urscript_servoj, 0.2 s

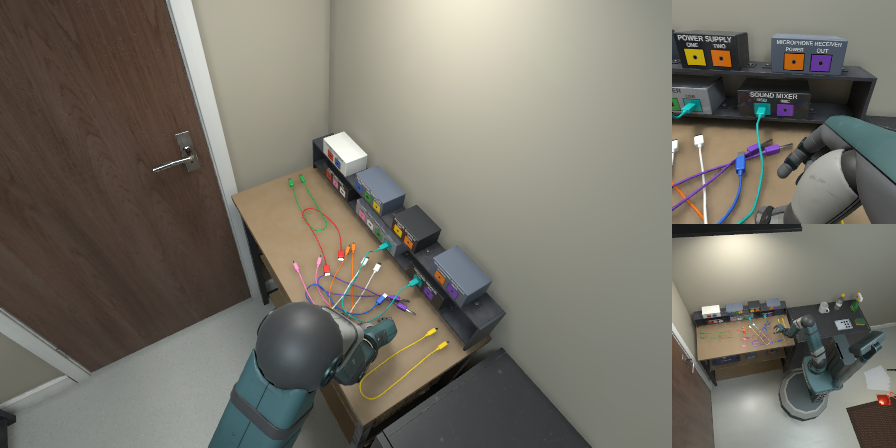R joints 67 33 133 -37 53, 296 -461 77, 59 -18 -78, -28 -96 0, 21, tips 15 21 124, 15 72 125, 6 44 75. Torso joints 619. Base. Camera -15 -140 977, 55 -35 -76, -51 -86 3
servoj([1.1677, 0.5814, 2.3168, -0.6531, 0.9173])
rq_move(198)
set_thumb([0.015, 0.021, 0.124])
set_index([0.015, 0.072, 0.125])
set_middle([0.006, 0.044, 0.075])
set_torso([0.619])
set_base([0.000, 0.000, 0.0000])

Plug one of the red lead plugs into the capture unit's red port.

servoj([1.1620, 0.5843, 2.3122, -0.6496, 0.9170])
rq_move(199)
set_middle([0.006, 0.043, 0.074])
set_base([0.008, 0.000, -0.0005])
